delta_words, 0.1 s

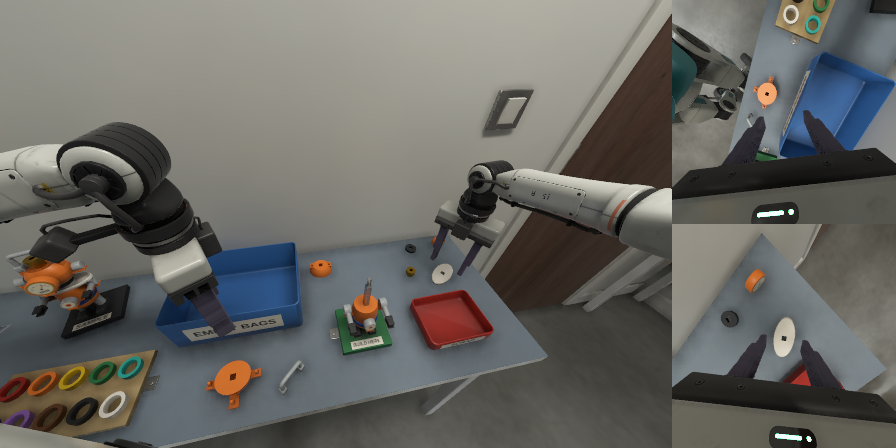R 306 475 402, 0 100 0, 71 0 -71, 64. L -201 350 196, 0 100 0, -63 0 78, 71. Base. Head 13 40. Camera 528, 0 64 77, 100 0 0

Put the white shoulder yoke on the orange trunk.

R left 1 down 11 near 1 L right 0 B500500500
